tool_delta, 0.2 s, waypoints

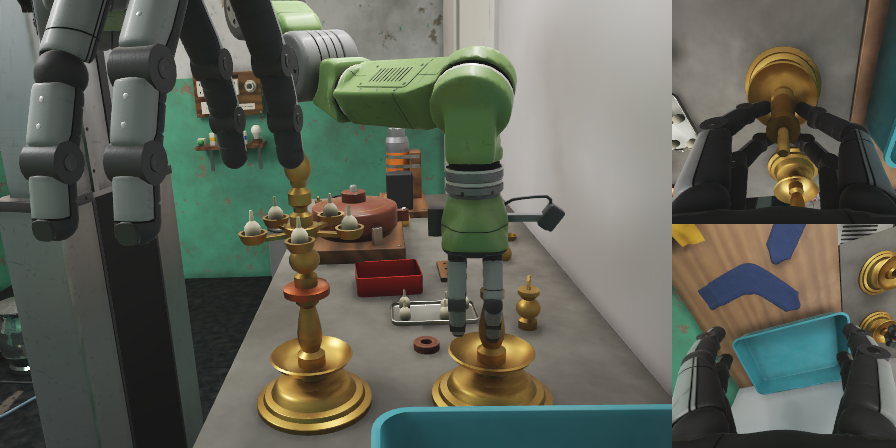R -70 49 288, 0 100 0, 31 0 95, 126, tips 18 -74 147, 18 74 147, -18 74 147, -18 -74 147. L 139 297 624, 1 100 -1, -21 -1 -98, 25, tips 19 19 145, 18 -22 146, -18 -9 145, -18 9 145. Base. Camera 391, -2 27 96, 100 6 0

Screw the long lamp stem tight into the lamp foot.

R500500500 L500500501500500500505t500506501i500496500m500492501r500508500
